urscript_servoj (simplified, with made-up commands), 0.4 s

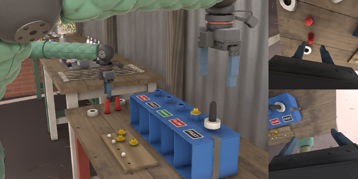R joints -23 133 32 96 128 -88 26, 721 -437 400, 0 0 -100, 0 -100 0, 110. L joints 106 69 -102 113 96 -90 43, 685 423 112, 0 0 -100, 1 -100 0, 46. Torso joints 479. Base. Camera 237 -1101 611, 35 89 -29, 93 -37 -2
right: servoj([-0.4018, 2.3126, 0.5628, 1.6697, 2.2412, -1.5344, 0.4459])
right: rq_move(0)
left: servoj([1.8444, 1.2125, -1.7842, 1.9751, 1.6720, -1.5675, 0.7582])
left: rq_move(147)
set_torso([0.479])
set_base([0.000, 0.000, 0.0000])

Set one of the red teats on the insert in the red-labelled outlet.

right: servoj([-0.4027, 2.3132, 0.5627, 1.6690, 2.2411, -1.5344, 0.4456])
left: servoj([1.8288, 1.2308, -1.7882, 1.9761, 1.6551, -1.5573, 0.7413])
set_base([0.000, 0.000, 0.0004])
